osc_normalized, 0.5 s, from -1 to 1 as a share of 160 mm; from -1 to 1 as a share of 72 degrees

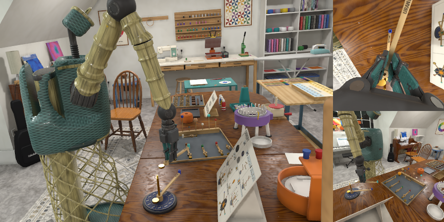R 427 -517 934, 1 0 -100, 57 -82 0, 11. Base. Camera 132 -1646 1560, 24 92 -32, 96 -27 -8

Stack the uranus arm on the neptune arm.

[-0.276, -0.342, 0.073, 0.002, -0.003, -0.111, 1.00, 0.000, 0.000, 0.000]
